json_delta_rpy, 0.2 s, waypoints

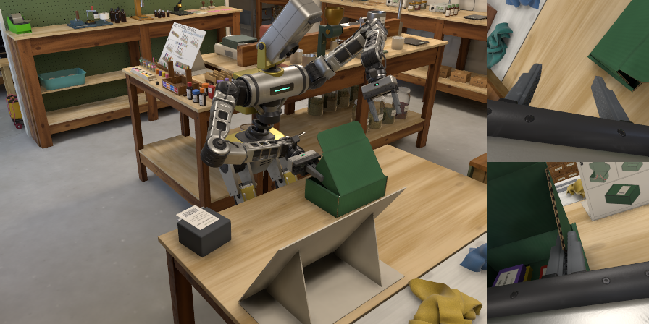R 493 -132 108, 99 -5 -13, -6 -100 -5, 2. L 523 127 280, 60 -16 -79, -77 -40 -50, 70. Base. Camera 1436 -1091 842, -74 50 -46, 57 82 -1

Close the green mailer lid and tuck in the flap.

{"right": {"position": {"x": 0.4, "y": -0.4, "z": -1.1}, "rotation": {"roll": -0.1, "pitch": 0.5, "yaw": 0.0}, "grip": 0.00}, "left": {"position": {"x": 7.1, "y": -44.2, "z": 10.0}, "rotation": {"roll": 9.3, "pitch": 6.8, "yaw": -7.5}}}
